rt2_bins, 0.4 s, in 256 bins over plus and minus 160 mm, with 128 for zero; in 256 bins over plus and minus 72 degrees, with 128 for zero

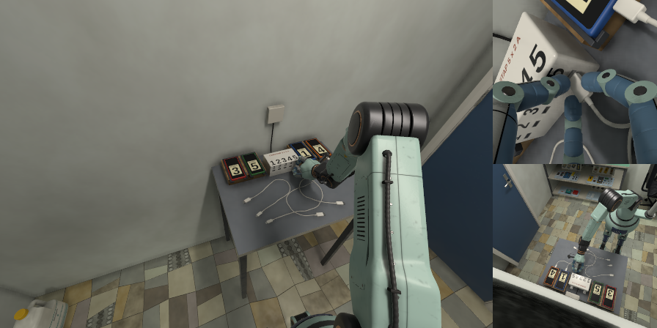R 589 -266 53, 80 -2 -60, -60 -5 -80, 14, tips 0 -14 145, 14 7 145, -15 6 146. Base. Camera 49 184 713, 68 -23 -70, -32 -95 0

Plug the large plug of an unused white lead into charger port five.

0 126 128 132 128 128 128 213 128 127 128 129 129 128 127 129 128 128 128 128
